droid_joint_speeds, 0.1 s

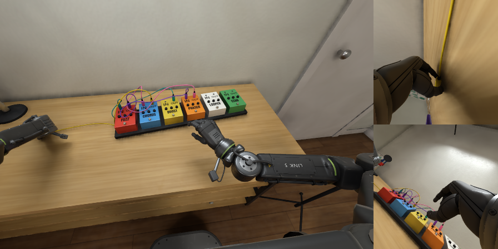R joints 47 60 -85 138 -48 -45 101, 443 -63 162, 68 46 -56, 47 32 83, 15, tips 13 20 104, 13 59 106, 5 37 62, -8 34 56, -18 33 50. L joints 78 47 -121 43 40 -37 44, 614 615 10, -12 70 -71, -98 -20 -3, 13, tips 10 -21 104, 12 -57 105, 6 -37 62, -8 -34 55, -18 -33 50. Torso joints 688. Base. Head -6 49. Camera 130 -9 555, 65 -7 -76, -11 -99 0

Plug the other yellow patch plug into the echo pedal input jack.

[0.00, 0.00, 0.00, 0.00, 0.00, 0.00, 0.00, 0.81, 0.000, 0.000, 0.000, 0.000, 0.000, 0.000, 0.000, 0.000, 0.000, 0.000, 0.000, 0.000, 0.000, 0.000, 0.000, 0.00, 0.01, 0.00, 0.01, -0.01, 0.00, 0.00, 0.90, 0.000, 0.000, 0.000, -0.001, 0.027, 0.002, 0.000, 0.000, 0.000, 0.000, 0.000, 0.000, 0.000, 0.000, 0.000, 0.000, 0.000, 0.000, 0.00, 0.00, 0.00]
